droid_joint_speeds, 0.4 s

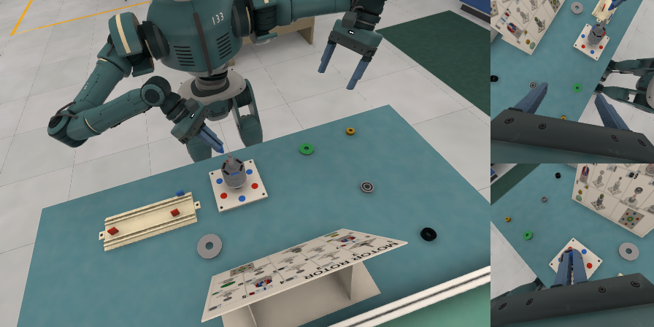R joints 68 44 -63 128 -114 72 27, 425 -49 1049, 39 51 -77, 79 -61 0, 6. L joints 92 74 -64 106 -66 96 -33, 412 302 1159, 13 -40 -91, -95 -31 0, 90. Torso joints 423. Base. Camera 935 -53 1591, -61 9 -79, 28 95 -11

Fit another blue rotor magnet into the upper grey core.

[0.01, -0.64, -0.32, 0.10, -0.80, 0.61, 1.17, 1.00, 0.00, 0.00, 0.00, 0.00, 0.00, 0.00, 0.01, 0.18, 0.000, 0.000, 0.000, 0.000]
